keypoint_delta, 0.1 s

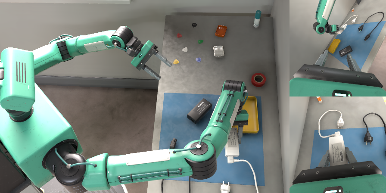R 195 1542 744, -5 79 -61, -100 -7 -1, 50. L -56 1405 996, 74 45 -49, -63 71 -31, 64. Camera 1627, -8 85 53, 100 9 0

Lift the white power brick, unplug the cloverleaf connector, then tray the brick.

R509493501462505502484503520 L507518483513495509496491491
